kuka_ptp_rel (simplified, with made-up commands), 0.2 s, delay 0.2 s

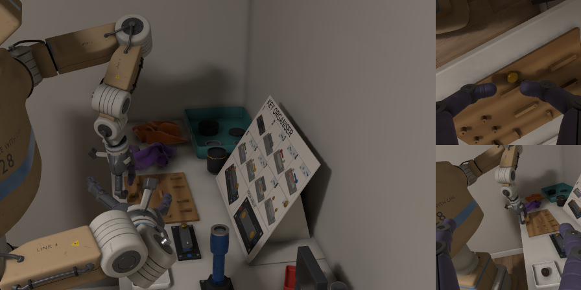R joints 77 50 -66 82 -58 70 153, 384 -163 1131, -29 95 -7, 91 26 -33, 126, tips 0 -74 146, 0 74 147. L joints 109 25 -130 137 -71 -14 98, 283 300 857, 11 24 -96, 13 96 26, 25, tips 0 21 130, 0 -21 130. Torso joints 490. Base. Camera 587 -1134 1716, -4 90 -44, 100 6 3

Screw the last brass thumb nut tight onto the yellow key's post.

R: PTP_REL {A1 0.30, A2 0.03, A3 0.52, A4 0.15, A5 -0.18, A6 -0.05, A7 0.58}
L: PTP_REL {A1 -2.23, A2 6.17, A3 2.59, A4 -3.01, A5 1.12, A6 2.37, A7 -8.89}
L: GRIP(25.2)
SET_torso({t1 -4.2})
